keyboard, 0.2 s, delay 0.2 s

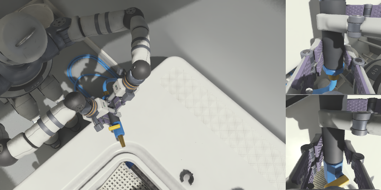R -69 1077 407, 49 87 11, 82 -50 30, 37. L -76 1077 460, -48 85 -21, -81 -52 -26, 37. Camera 1960, 4 90 42, 100 -5 0

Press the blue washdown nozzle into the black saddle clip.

R> x10 L> z19
